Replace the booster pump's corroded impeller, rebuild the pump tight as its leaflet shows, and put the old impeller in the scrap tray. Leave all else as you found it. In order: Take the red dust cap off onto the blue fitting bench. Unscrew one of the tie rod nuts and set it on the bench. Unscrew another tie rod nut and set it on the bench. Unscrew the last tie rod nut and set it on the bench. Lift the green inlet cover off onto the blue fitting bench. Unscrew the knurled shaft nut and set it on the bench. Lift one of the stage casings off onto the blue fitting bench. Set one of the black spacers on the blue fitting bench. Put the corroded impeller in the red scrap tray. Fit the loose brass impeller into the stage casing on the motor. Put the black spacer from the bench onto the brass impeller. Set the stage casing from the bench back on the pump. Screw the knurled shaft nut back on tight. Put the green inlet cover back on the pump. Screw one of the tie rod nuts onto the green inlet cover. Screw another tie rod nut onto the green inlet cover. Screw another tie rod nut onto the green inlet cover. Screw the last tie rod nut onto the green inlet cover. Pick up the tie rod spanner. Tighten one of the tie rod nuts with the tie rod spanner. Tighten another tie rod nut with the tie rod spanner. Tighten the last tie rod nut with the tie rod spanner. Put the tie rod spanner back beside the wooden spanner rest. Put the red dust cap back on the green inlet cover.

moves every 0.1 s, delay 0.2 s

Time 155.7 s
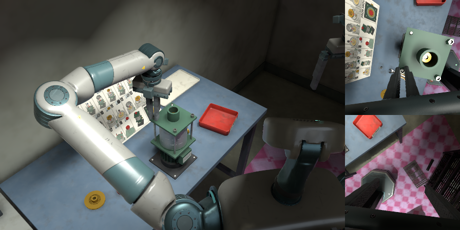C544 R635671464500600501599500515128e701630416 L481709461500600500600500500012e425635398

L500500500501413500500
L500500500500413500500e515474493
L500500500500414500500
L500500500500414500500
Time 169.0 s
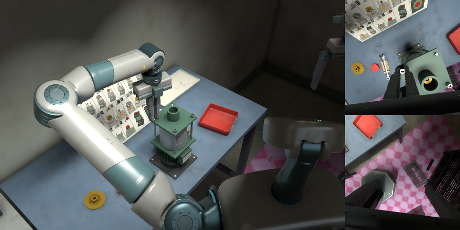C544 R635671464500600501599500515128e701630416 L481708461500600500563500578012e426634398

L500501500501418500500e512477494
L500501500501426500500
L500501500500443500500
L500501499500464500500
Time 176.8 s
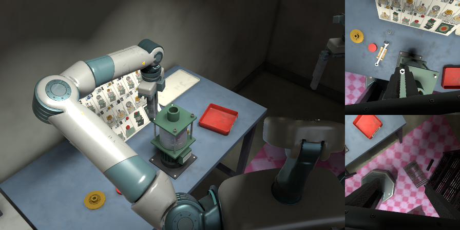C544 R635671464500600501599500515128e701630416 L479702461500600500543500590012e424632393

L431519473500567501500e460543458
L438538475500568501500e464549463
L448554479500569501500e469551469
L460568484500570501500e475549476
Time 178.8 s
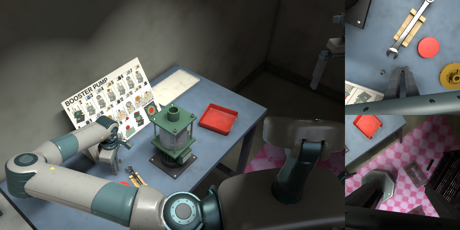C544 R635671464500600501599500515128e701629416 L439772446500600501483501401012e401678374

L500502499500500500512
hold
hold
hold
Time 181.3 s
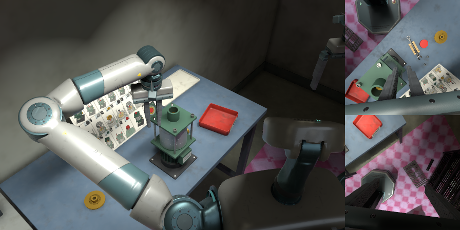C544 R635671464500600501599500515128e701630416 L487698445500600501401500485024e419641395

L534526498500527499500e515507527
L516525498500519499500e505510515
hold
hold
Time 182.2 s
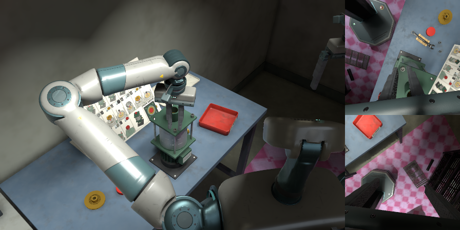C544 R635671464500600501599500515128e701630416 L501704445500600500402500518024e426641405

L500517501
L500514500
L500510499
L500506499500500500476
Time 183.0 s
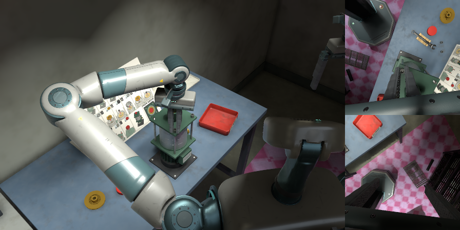C544 R635671464500600501599500515128e701630416 L501709445500600500402500518012e425644406

L500502499500476500500
L500502499500451500500e503487495
L500502499500430500500
L500502499500419499500e507478491
L500502499500415499500
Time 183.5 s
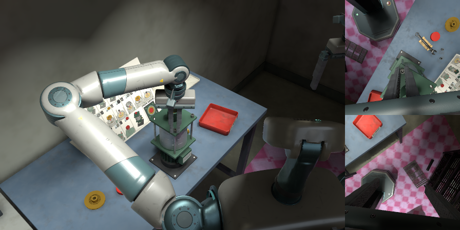C544 R635671464500600501599500515128e701630416 L501709445500600500402500482012e426641405

L500502499500414499500e507477490
L500502499500413499500
L500502499500413499500e509476490
L500502499500413499500
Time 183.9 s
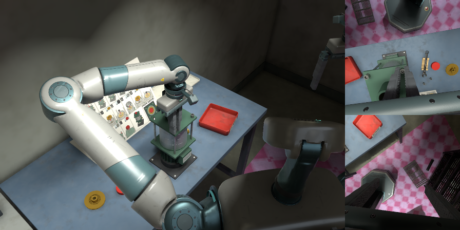C544 R635671464500600501599500515128e701630416 L501709445500600500462500408012e428635402

L500502499500413499500e512474489
L500502499500413500500
L500502499500413500500e515472489
L500502499500413500500
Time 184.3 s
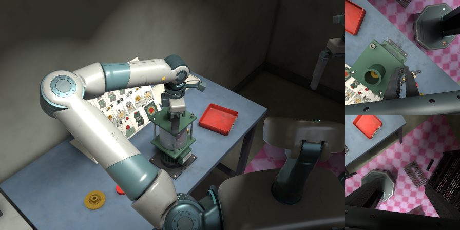C544 R635671464500600501599500515128e701630416 L501709445500600500549500413012e431627399

L500502499500413500500e518470488
L500502499500413500500
L500502499500414500500e523467487
L500502499500414500500
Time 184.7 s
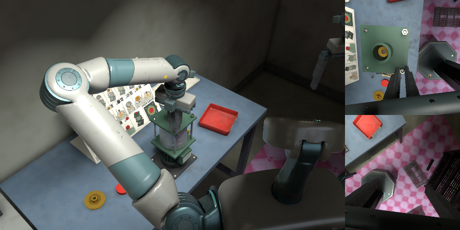C544 R635671464500600501599500515128e701630416 L501709445500600500596500473012e436619396

L500502499500414500500e530465486
L500502499500413500500
L500502499500413500500
L500502499500414500500
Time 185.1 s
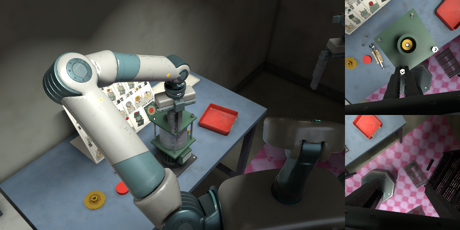C544 R635671464500600501599500515128e701630416 L501709445500600500581500558012e443609391

L500502499500417500500e532473490
L500502499500430500500e517486496
L500502499500445500500e503498500
L500502499500465500500e496504503
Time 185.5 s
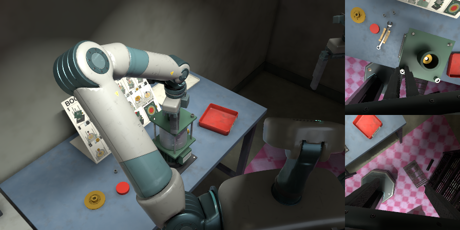C544 R635671464500600501599500515128e701630416 L501709445500600500501500600012e453600388

hold
hold
hold
hold
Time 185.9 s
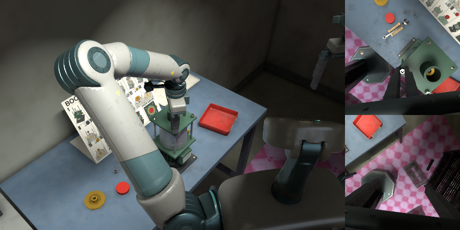C544 R635671464500600501599500515128e701630416 L501709445500600500478500598012e452601388

hold
L500502499501500500510
L500502499501501500509
L500502499500503500500e496504502
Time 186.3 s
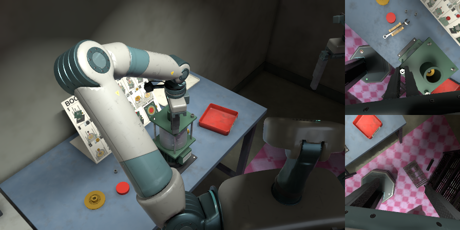C544 R635671464500600501599500515128e701630416 L501709445500600500478500598022e452601389

L501501499500522500500e471527512
L501501499500545500500e450551522
L499501500500566500500
L497501500501578500500
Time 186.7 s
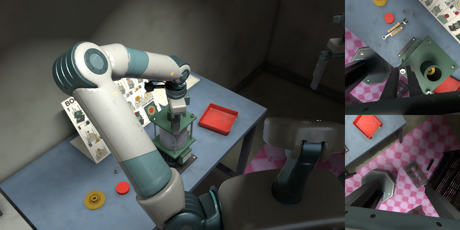C544 R636671464500600501599500515128e701630416 L501709445500600500494500600021e446607391

L498500500501583500500
L500500499501585500500
L500500499500586501500
L499501500500586501500e485529512
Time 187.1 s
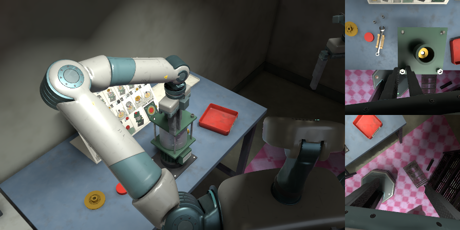C544 R635671464500600501599500515128e701630416 L501709445500600500570500572021e434621397

L499501499500586501500
L500501499500586500500e489525510
L500501499500586500500
L500501499500586500500e492523510
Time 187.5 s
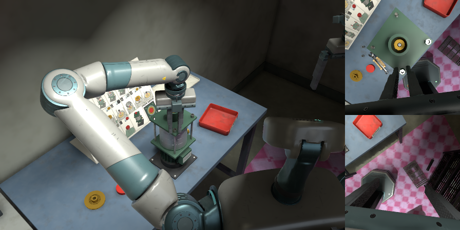C544 R635671464500600501599500515128e701630416 L501709445500600500598500480021e430630400

L500501499500586500500
L500501499500586500500
L500501499500587501500e494522510
L500501499500587501500
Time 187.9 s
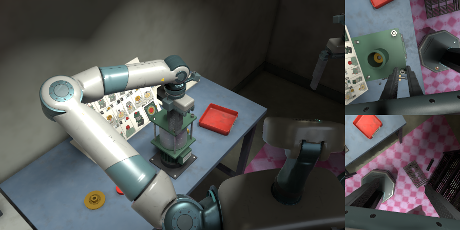C544 R635671464500600501599500515128e701630416 L501709445500600500545500411021e427637403

L500501499500586501500e496519509
L500501499500584501500
L500501499500583500500e497518508
L500500499500582500500
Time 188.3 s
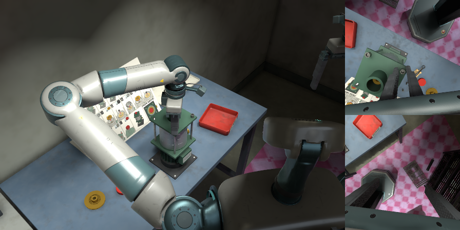C544 R635671464500600501599500515128e701630416 L501709445500600501459501409021e425644406

L500500499500582500500
L500501499500582501500e498518508
L499501499500579501500e500511505
L500501499500572501500
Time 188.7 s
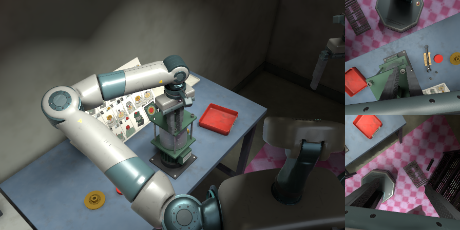C544 R635671464500600501599500515128e701630416 L501709445500600501408501461021e424650408

L500500499500556501479e500505503
L500500499500536500500
L500501499500518500500
hold
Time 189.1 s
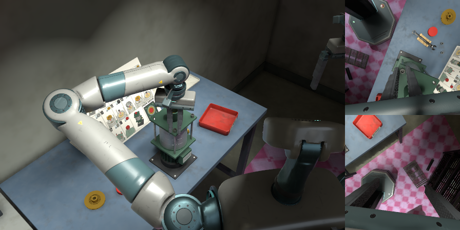C544 R635671464500600501599500515128e701630416 L501709445500600500403500524013e424652409

L500501499500489500500
L500501499500465500500e501491497
L500501499500442500500
L500501499500428500500e502482493
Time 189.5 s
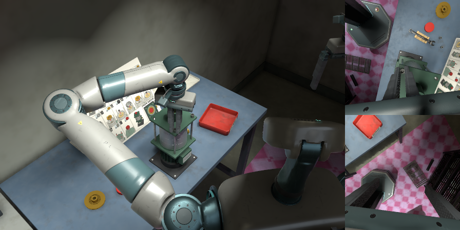C544 R635671464500600501599500515128e701630416 L501709445500600500402500520012e424652409

L500501499500421500500
L500501499500419499500e503480491
L500501499500418499500
L500501499500416499500e505479491
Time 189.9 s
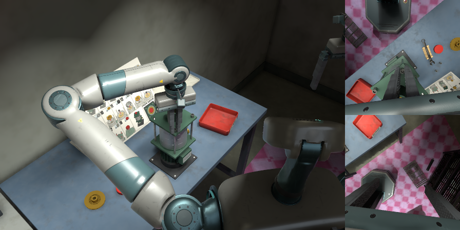C544 R635671464500600501599500515128e701630416 L500709445500600500422500438012e425646407

L501501499500415499500
L501501499500414499500e505478490
L501501499500414499500
L501501499501414499500
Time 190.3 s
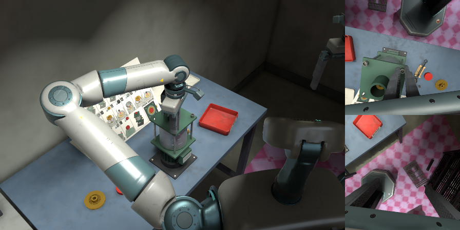C544 R635671464500600501599500515128e701630416 L500709445500600500498500400012e426640405

L501501499501414499500e507477489
L501501500501413500500
L501501500501413499500e510474489
L501501500500413500500
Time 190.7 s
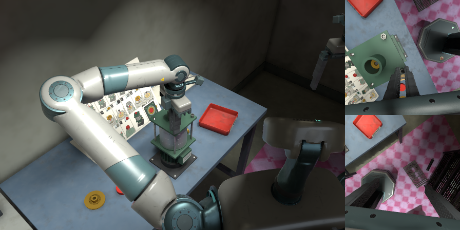C544 R635671464500600501599500515128e701630416 L500709445500600500569500428012e428633402

L501501500500414499500e512473489
L500501500500414499500
L500501500501414500500
L500501500501413500500e517471487
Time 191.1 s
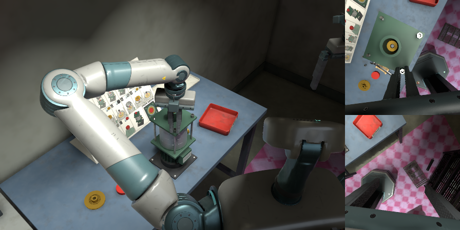C544 R635671464500600501599500515128e701630416 L501709445500600500600500509012e432626399

L500501500501413500500
L500501500500413500500e523467486
L500501500500416500500e520472489
L500501500500424500500e509488496
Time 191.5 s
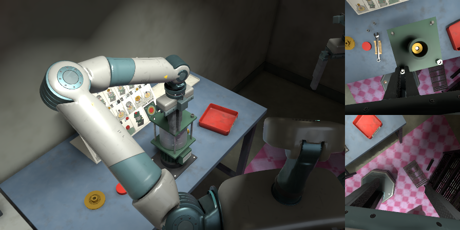C544 R635671464500600501599500515128e701630416 L501709445500600500545500589012e437617395

L500501500500437500500e500500500
L500501499500458500500
hold
hold
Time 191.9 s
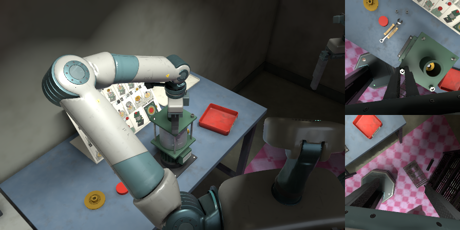C544 R635671464500600501599500515128e701630416 L501709445500600500484500599012e439614394

hold
hold
hold
L500501499501499500510
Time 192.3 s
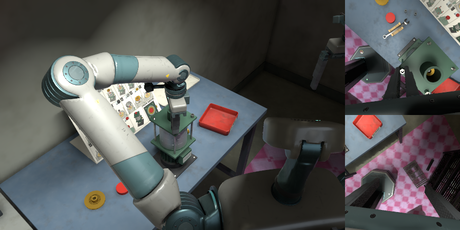C544 R635671464500600501599500515128e701630416 L501709445500600500479500598012e439615394

L500501499500499500509
hold
L500500499500500500500
L500501499500508500500
L500501499500530500500
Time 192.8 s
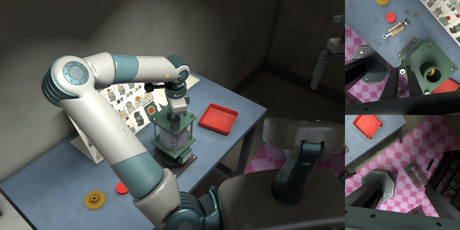C544 R635671464500600501599500515128e701630416 L501709445500600500478500598021e439614394

L499501499500554500500
L499501499500572500500
L499500499500581500500e482528512
L500501499501585500500
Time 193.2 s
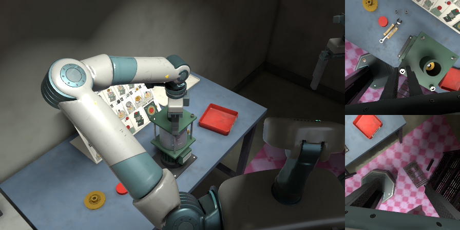C544 R635671464500600501599500515128e701630416 L501709445500600500519500598021e435620396

L500500499501586500500
L500501499501586500500e487526510
L499501500500586501500
L500501499500586501500
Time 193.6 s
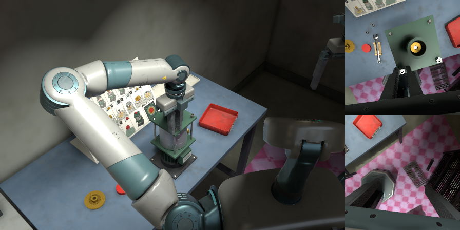C544 R635671464500600501599500515128e701630416 L501709445500600500588500547021e430628399

L500501499500587501500e492524511
L500501499500587500500
L500501499500587500500e493522509
L500501499500586500500
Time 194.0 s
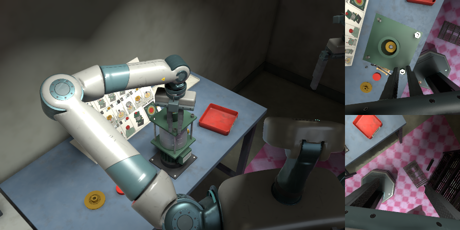C544 R635671464500600501599500515128e701630416 L501709445500600501592500460021e428635403

L500500499500586500500e495520509
L500501499500586500500
L500501499500586501500e496519509
L500501499500585501500
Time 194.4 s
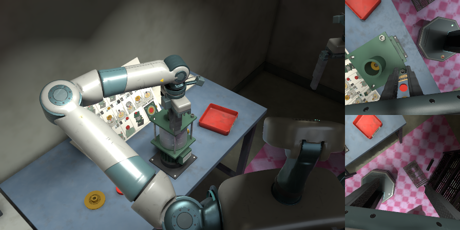C544 R635671464500600501599500515128e701630416 L501709445500600500516500401021e426642405

L500501499500584501500e497518508
L500500499500583501500
L500501499500583500500e499518508
L500501499500582501500
